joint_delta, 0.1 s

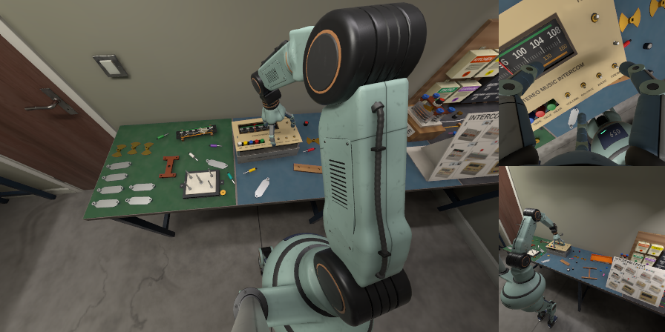R joints -12 34 93 -21 54 167, 526 37 153, -1 -28 -96, -79 -59 18, 123, tips 0 -70 147, 60 34 147, -60 35 147. Torso joints 318. Base. Head -5 60. Camera 35 204 713, 50 -4 -87, -9 -100 0

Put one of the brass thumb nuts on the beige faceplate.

R485450541499483407487t500508500i492497500m507496500 B500500500 E499499
